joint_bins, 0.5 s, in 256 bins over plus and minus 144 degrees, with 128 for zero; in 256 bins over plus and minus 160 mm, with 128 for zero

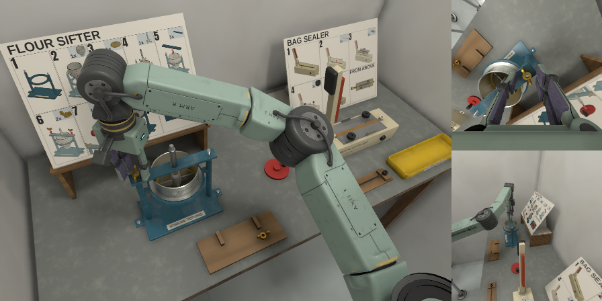R joints 18 108 -77 71 -75 108 -70, 766 194 216, -2 -1 -100, 79 62 -2, 36. Torso joints 595. Base. Camera 343 288 756, 50 -42 -76, -60 -80 4

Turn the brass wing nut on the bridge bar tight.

129 130 125 129 131 126 165 0 128 128 128 128
